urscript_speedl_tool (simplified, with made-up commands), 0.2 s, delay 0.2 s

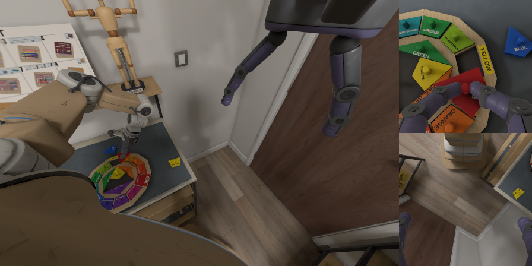R 111 121 163, 0 100 0, -88 0 48, 126, tips 0 -74 146, 0 74 147. L -394 563 396, -55 82 -17, -30 0 95, 7, tips 0 12 145, 0 -11 146. Base. Camera 651, 0 72 69, 100 0 0

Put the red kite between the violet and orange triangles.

right: speedl(in_tool([0.000, 0.000, 0.000, 0.00, 0.00, 0.00]), a=5)
right: rq_move(0)
right: set_thumb([0.000, 0.000, 0.000])
right: set_index([0.000, 0.000, 0.000])
left: speedl(in_tool([0.034, -0.109, 0.024, 0.83, 0.01, -1.18]), a=5)
left: rq_move(255)
left: set_thumb([0.000, 0.000, 0.000])
left: set_index([0.000, 0.000, 0.000])
set_base([0.000, 0.000, 0.00])
